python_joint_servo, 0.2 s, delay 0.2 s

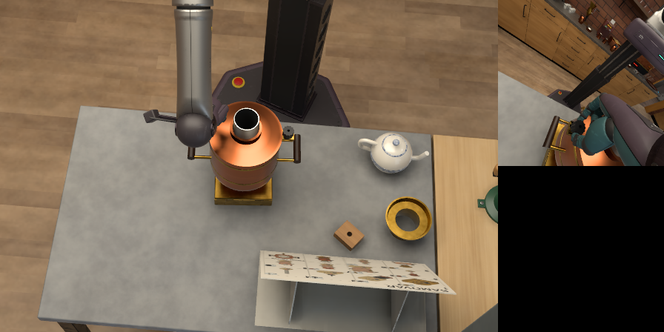R joints 13 74 33 67 145 -88 10, 527 5 1061, 0 -1 -100, -97 -24 0, 11, tips 15 27 124, 16 62 126, 6 45 63, -10 43 56, -22 42 51. Torso joints 975. Base. Camera 1236 417 2571, -40 -16 -90, -44 90 3
arm.servo_j([0.229, 1.287, 0.578, 1.161, 2.535, -1.528, 0.180])
arm.gripper.move(0.011)
arm.move_thumb(0.015, 0.027, 0.124)
arm.move_index(0.016, 0.062, 0.126)
arm.move_middle(0.006, 0.045, 0.063)
arm.move_ring(-0.010, 0.043, 0.056)
arm.move_little(-0.022, 0.042, 0.051)
torso.move(0.975)
base.move(0.000, 0.000, 0.000)

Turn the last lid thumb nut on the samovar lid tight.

arm.servo_j([0.178, 1.248, 0.570, 1.262, 2.337, -1.490, -0.051])
arm.gripper.move(0.020)
arm.move_thumb(0.015, 0.021, 0.124)
arm.move_index(0.015, 0.070, 0.125)
arm.move_middle(0.006, 0.045, 0.064)
arm.move_ring(-0.010, 0.041, 0.058)
arm.move_little(-0.021, 0.041, 0.052)
